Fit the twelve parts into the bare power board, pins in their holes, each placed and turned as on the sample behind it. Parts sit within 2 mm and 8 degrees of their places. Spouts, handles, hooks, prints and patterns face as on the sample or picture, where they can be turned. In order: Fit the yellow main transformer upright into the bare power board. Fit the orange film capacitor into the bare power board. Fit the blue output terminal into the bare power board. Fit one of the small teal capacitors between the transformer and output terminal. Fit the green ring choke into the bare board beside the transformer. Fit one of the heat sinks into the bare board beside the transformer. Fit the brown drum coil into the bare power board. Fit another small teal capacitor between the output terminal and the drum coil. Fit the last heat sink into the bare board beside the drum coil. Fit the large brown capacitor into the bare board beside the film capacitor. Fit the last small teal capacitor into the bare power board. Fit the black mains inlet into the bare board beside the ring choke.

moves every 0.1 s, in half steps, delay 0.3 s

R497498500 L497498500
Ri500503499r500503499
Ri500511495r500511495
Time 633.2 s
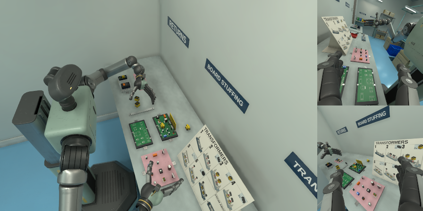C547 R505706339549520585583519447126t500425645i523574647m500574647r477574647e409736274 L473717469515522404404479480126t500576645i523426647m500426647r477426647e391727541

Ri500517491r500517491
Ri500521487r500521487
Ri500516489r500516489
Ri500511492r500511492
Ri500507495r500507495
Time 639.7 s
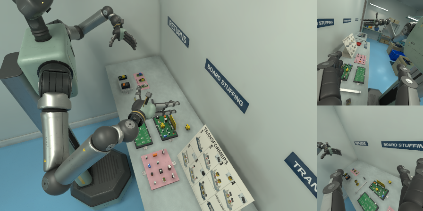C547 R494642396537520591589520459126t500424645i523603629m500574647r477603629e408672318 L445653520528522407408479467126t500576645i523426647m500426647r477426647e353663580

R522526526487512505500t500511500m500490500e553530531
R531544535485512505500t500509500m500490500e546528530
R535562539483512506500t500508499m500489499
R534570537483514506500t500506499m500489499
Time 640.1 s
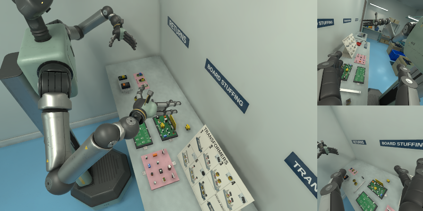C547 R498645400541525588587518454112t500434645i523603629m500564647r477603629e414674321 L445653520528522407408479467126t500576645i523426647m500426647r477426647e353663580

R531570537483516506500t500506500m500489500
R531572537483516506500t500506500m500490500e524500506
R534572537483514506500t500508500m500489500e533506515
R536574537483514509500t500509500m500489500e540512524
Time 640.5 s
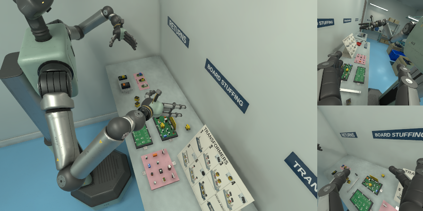C547 R505658407547536580582516445092t500442645i523603629m500552646r477603629e417675323 L445653520528522407408479467126t500576645i523426647m500426647r477426647e353663580

R535574539483516509500t500509500m500488500e543516533
R534574537485516510500t500509499m500488500e542522537
R534572537485514510500t500509500m500495500e544522541
R534574537485514510500t500509500m500495500e545520546
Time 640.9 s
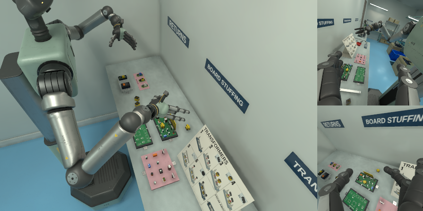C547 R514677417553551568574513433069t500451645i523603629m500537646r477603629e426678328 L445653520528522407408479467126t500576645i523426647m500426647r477426647e353663580

R534572537485514510500t500509500
R535574539485516510500t500510500
R535572539485516510500t500502500m500497500
R534572537486514512500t500509498i500496503m500485496r500496503
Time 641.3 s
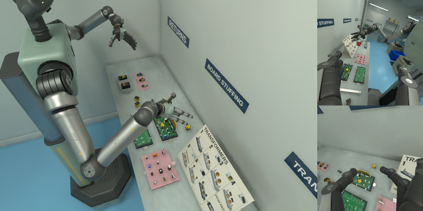C547 R521691424555561558567510426054t500459645i523603629m500531647r477603629e433681335 L445653520528522407408479467126t500576645i523426647m500426647r477426647e353663580

R535574536488514513500t500502500i500500501m500499500r500500501
R536574537488514513500t500505500m500503501e522540590
R536572537488514510500e509552610
R534576540488514513500e502546615
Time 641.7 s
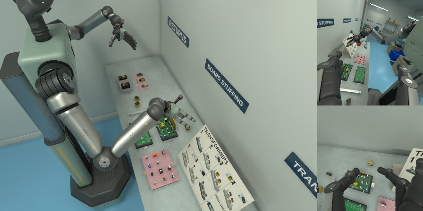C547 R529708432554571544557507418038t500467644i523601630m500522645r477601630e442685347 L445653520528522407408479467126t500576645i523426647m500426647r477426647e353663580

R534572537488516513500t500501500e500532605
R534574537488516513500e505518590
R535574536489514514500e521496565
R536574534490514513500
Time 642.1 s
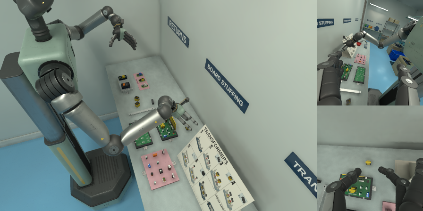C547 R538725441551580532548504412040t500470645i523602629m500528647r477602629e445694368 L445653520528522407408479467126t500576645i523426647m500426647r477426647e353663580

R535572530492514512500
R527576523493512510500
R519574515494508506500
R509564503
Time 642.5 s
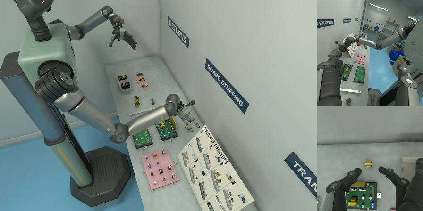C547 R546743450543588519538501407040t500470645i523602629m500528647r477602629e451693387 L445653520528522407408479467126t500576645i523426647m500426647r477426647e353663580

R501554499
R500534494501502499500
R498516496
hold
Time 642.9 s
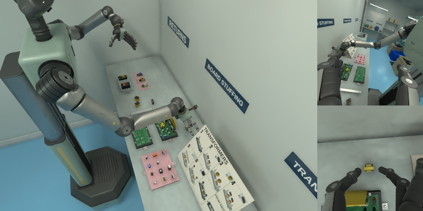C547 R549758453541590515534500406040t500470645i523602629m500528647r477602629e455690392 L445653520528522407408479467126t500576645i523426647m500426647r477426647e353663580

hold
R500498497
hold
hold
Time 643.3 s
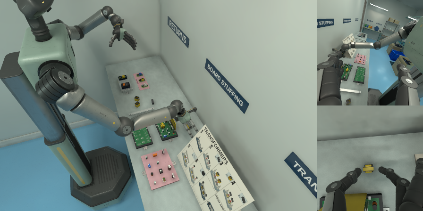C547 R549761453541590515534500406040t500470645i523602629m500528647r477602629e454690392 L445653520528522407408479467126t500576645i523426647m500426647r477426647e353663580

R497502500
R497506503
R497506506
R497506506
R497516503e512492508
R497528500
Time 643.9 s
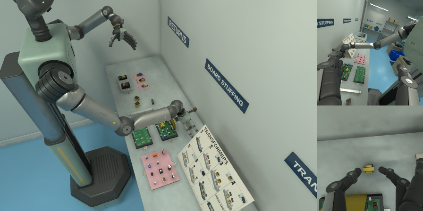C547 R549762454541590515534500406040t500470645i523602629m500528647r477602629e455690393 L445653520528522407408479467126t500576645i523426647m500426647r477426647e353663580

R498532496
R499530499
R499524499
R497514497
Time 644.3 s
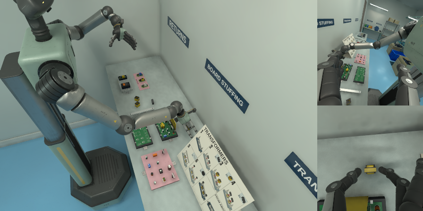C547 R549767454541590515534500406040t500470645i523602629m500528647r477602629e456690394 L445653520528522407408479467126t500576645i523426647m500426647r477426647e353663580

R497506497
hold
hold
hold
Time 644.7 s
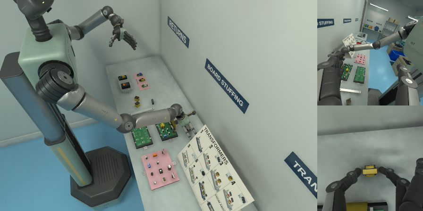C547 R549771455541590515534500406040t500470645i523602629m500528647r477602629e456689396 L445653520528522407408479467126t500576645i523426647m500426647r477426647e353663580

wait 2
R498496496
R496496496
hold
R497498497
hold
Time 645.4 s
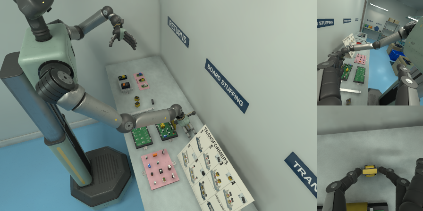C547 R549771454542590515534500406040t500470645i523602629m500528647r477602629e456689396 L445653520528522407408479467126t500576645i523426647m500426647r477426647e353663580

Rt500501500m500498500
Rt500505500m500495500
Rm500495500
Rt500505500m500495500
Rt500505500m500495500
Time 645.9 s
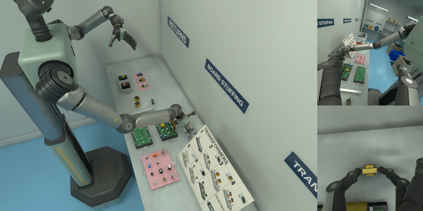C547 R549771454541590515534500406038t500471645i523602629m500526647r477602629e456690395 L445653520528522407408479467126t500576645i523426647m500426647r477426647e353663580

Rt500502500m500495500
Rt500502499m500496498
Rt500505499i500496503m500491497r500496503
Rt500509497i500494505m500487495r500494505
Ri500494505r500494505
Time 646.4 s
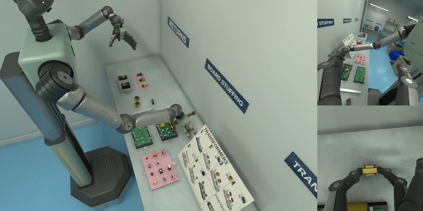C547 R548771454541590515534500406030t500474645i523602629m500522647r477602629e456690395 L445653520528522407408479467126t500576645i523426647m500426647r477426647e353663580

Rt500509497i500494505m500487496r500494505
Ri500494505r500494505
Ri500493505r500493505
Ri500493504r500493504
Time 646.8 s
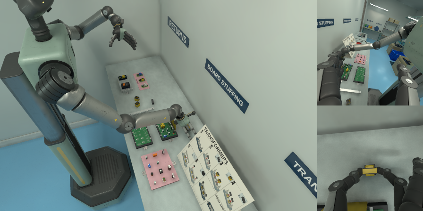C547 R548771454541590515534500406028t500475645i523596634m500521646r477596634e456690395 L445653520528522407408479467126t500576645i523426647m500426647r477426647e353663580

Ri500493504r500493504
R500496497i500493504r500493504
R500488497i500493504r500493504
R497476497i500493504r500493504
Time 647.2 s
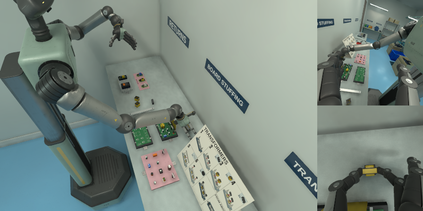C547 R548771454541590515534500406028t500476644i523587640m500521646r477587640e456690395 L445653520528522407408479467126t500576645i523426647m500426647r477426647e353663580

R494456497
R487436496
R463426495
R433426492e461530466
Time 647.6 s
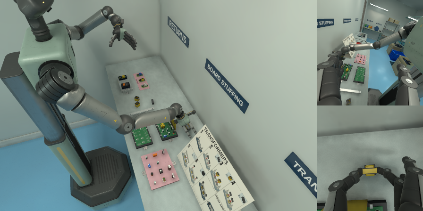C547 R548766454541590515534500406028t500476644i523580644m500521646r477580644e455690393 L445653520528522407408479467126t500576645i523426647m500426647r477426647e353663580

R408426490e437542473
R391426487e411554498
R382428487
R382428487
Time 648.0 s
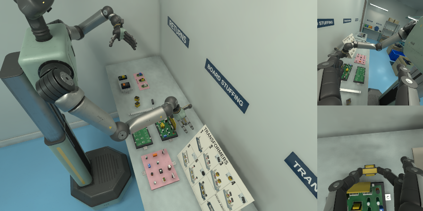C547 R535750453542590515534500406028t500476644i523579645m500521646r477579645e445698386 L445653520528522407408479467126t500576645i523426647m500426647r477426647e353663580

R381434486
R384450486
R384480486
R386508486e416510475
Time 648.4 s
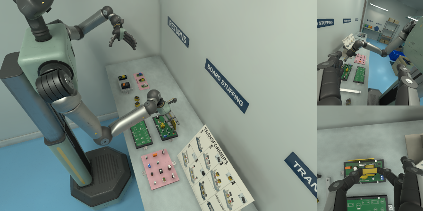C547 R513736451542589515533500406028t500476644i523579645m500521646r477579645e427706389 L445653520528522407408479467126t500576645i523426647m500426647r477426647e353663580

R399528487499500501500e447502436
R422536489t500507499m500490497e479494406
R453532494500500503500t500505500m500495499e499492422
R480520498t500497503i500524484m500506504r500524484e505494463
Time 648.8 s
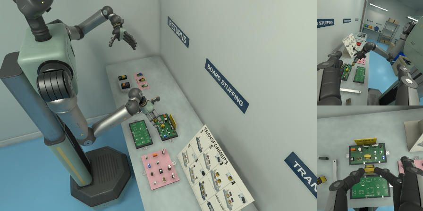C547 R487734447543589515533500406012t500481643i523579645m500511643r477579645e402711386 L444653520528521407408479467126t500576645i523426647m500426647r477426647e353663580

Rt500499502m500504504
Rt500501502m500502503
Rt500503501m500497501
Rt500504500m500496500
